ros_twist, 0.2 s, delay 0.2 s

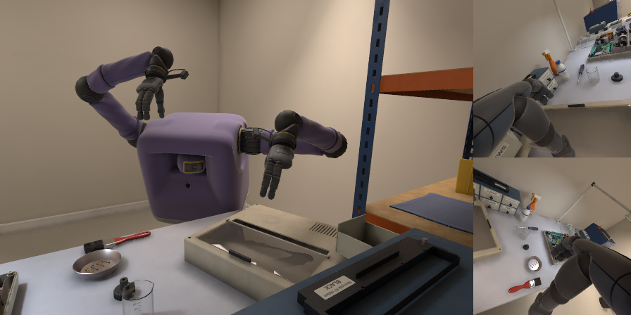R 477 8 367, 0 0 -100, 100 0 0, 83, tips 17 -11 104, 26 92 107, 7 92 107. L 570 360 200, 15 -20 -97, -98 -14 -12, 83, tips 17 11 104, 26 -92 107, 7 -92 107. Camera 1187 416 390, -96 -21 -18, -21 98 2

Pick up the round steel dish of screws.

right_twist: {linear: {x: 0.000, y: 0.000, z: 0.000}, angular: {x: 0.00, y: 0.00, z: 0.00}}
right_gripper: {position: 0.083}
right_thumb: {thumb_x: 0.000, thumb_y: 0.000, thumb_z: 0.000}
right_index: {index_x: 0.000, index_y: 0.000, index_z: 0.000}
right_middle: {middle_x: 0.000, middle_y: 0.000, middle_z: 0.000}
left_twist: {linear: {x: 0.030, y: -0.100, z: -0.036}, angular: {x: 0.17, y: -0.12, z: -0.18}}
left_gripper: {position: 0.083}
left_thumb: {thumb_x: 0.000, thumb_y: 0.000, thumb_z: 0.000}
left_index: {index_x: 0.000, index_y: 0.000, index_z: 0.000}
left_middle: {middle_x: 0.000, middle_y: 0.000, middle_z: 0.000}
